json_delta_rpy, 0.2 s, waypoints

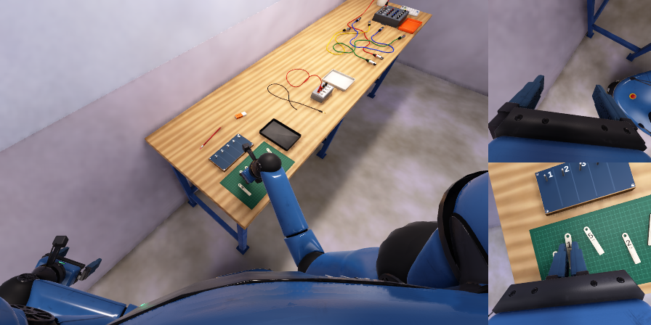R 525 -102 44, 40 24 -89, 53 -85 1, 11. L 308 472 74, 48 7 -88, -44 -84 -31, 94. Base. Head -11 57. Camera 98 -13 806, 53 -10 -84, -19 -98 0

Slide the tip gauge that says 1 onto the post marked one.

{"right": {"position": {"x": 86.6, "y": 80.1, "z": 15.0}, "rotation": {"roll": 0.3, "pitch": 0.2, "yaw": 4.7}, "grip": 0.00}, "left": {"position": {"x": 0.2, "y": 0.3, "z": -1.2}}, "base": {"forward": 0.2, "left": -0.1, "turn_left": 0.1}, "head": {"pan": 0.5, "tilt": 0.0}}
